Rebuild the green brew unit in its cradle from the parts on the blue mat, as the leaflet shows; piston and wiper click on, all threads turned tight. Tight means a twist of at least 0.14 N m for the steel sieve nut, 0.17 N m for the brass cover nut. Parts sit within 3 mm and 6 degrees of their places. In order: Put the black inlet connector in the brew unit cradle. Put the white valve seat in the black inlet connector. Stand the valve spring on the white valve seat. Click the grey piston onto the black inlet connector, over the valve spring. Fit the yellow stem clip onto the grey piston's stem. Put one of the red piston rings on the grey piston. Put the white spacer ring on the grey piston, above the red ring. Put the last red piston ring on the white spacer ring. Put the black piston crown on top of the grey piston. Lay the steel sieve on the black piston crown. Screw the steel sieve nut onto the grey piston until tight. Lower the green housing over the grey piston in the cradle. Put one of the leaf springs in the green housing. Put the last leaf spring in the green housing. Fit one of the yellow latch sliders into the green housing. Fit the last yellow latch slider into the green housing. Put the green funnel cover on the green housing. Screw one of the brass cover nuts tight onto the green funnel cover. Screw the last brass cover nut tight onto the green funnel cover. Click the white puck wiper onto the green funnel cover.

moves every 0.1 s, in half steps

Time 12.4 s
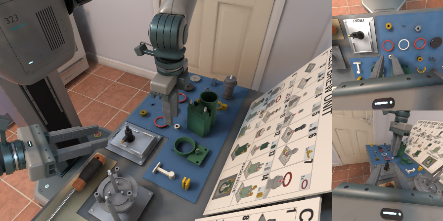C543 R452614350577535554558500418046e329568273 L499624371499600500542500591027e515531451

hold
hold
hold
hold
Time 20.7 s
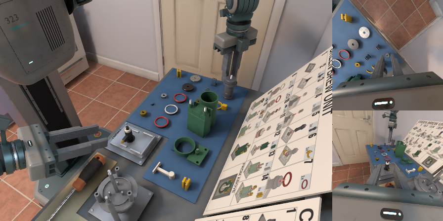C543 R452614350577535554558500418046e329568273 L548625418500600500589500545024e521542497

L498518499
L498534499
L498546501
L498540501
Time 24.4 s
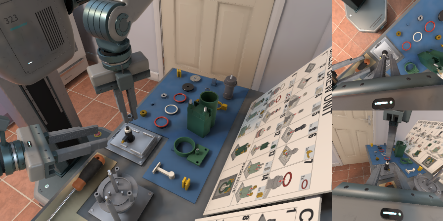C543 R452614349577534554558500418046e329568273 L468612361500600501589499545013e506524435

L477512487
hold
hold
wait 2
L499504502
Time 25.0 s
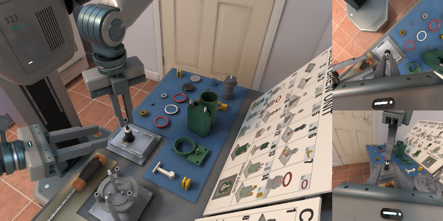C543 R452614350577535554558500418046e329568273 L467614360500600500589500545013e505525433

L499510502
L499516502
L499516502
hold
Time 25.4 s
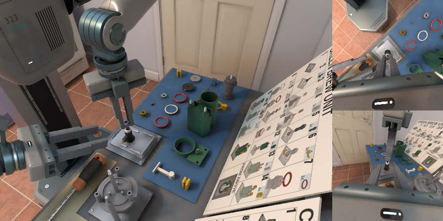C543 R452614349577535554558500418046e329568273 L467616360500600500589500545013e505526432

hold
L499500504
hold
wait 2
L499506502
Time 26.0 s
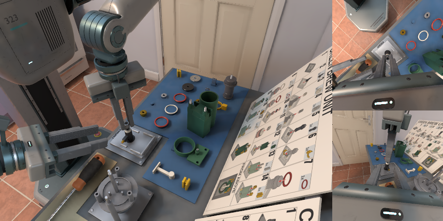C543 R452614349577535554558500418046e329568273 L467617360500600500589500545013e506527432

L499512502
L499512502
L499506502498500499510
hold
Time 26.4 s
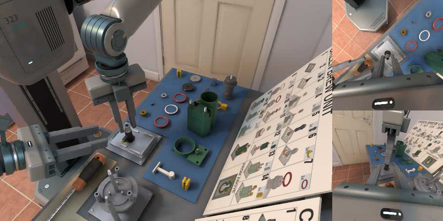C543 R452614349577535554558500418046e329568273 L467619360500600500589500545023e506528432

hold
hold
L499494502
L499474502
L505454505
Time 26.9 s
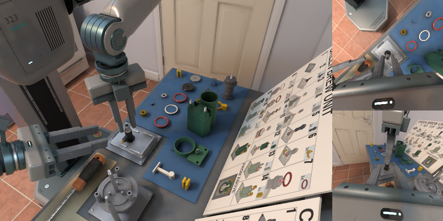C543 R452614349577535554558500418046e329568273 L467618360500600500589500545023e506527432

L532446521
L564454540500500500526
L594468557
L611480564e539502592
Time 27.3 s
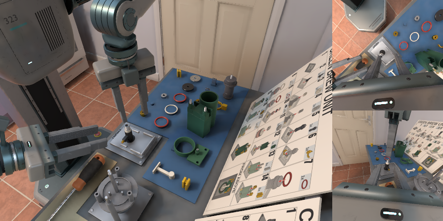C543 R452614349577534554558500418046e329568273 L475610364500600499589500545049e509524441

L618486568e536504595
L618488568
L618486570
L618488570
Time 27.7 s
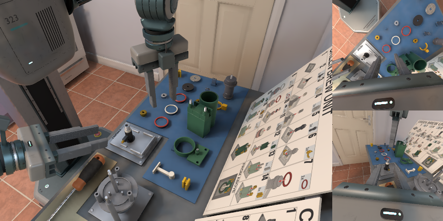C543 R452614350577535554558500418046e329568273 L494608375500600499589501545049e515525457

L620488570
L620488568
L618488568
L618488568e511514565
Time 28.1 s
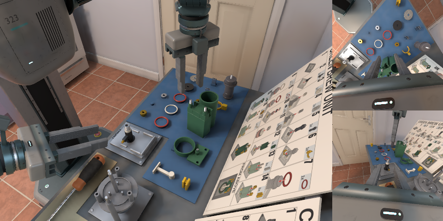C543 R452614350577535554558500418046e329568273 L514606387500600499589501545049e518528472

L618488570e508512560
L618488570e506510554
L614488567
L607490563
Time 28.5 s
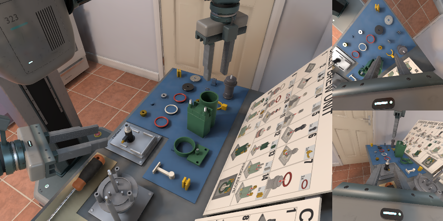C543 R452614350577535554558500418046e329568273 L534604398499600500589501545049e519530482

L586498551
L562508538
L535510522
hold
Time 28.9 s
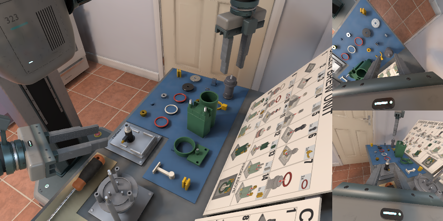C543 R452614350577535554558500418046e329568273 L546605405500600500589501545049e520533486

hold
hold
hold
hold
L499524504
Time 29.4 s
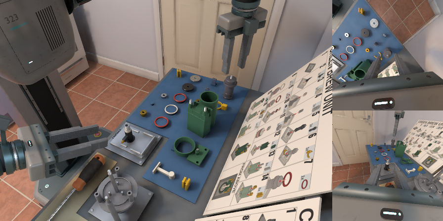C543 R452614350577535554558500418046e329568273 L547605405500600500589500545049e520533486

L499548504
L499566504
L498564501
L498544501
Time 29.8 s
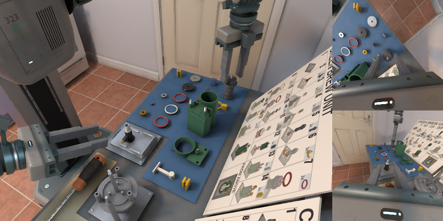C543 R452614350577535554558500418046e329568273 L547615405500600500589500545049e521537486

hold
hold
hold
L499498502500500500474
hold
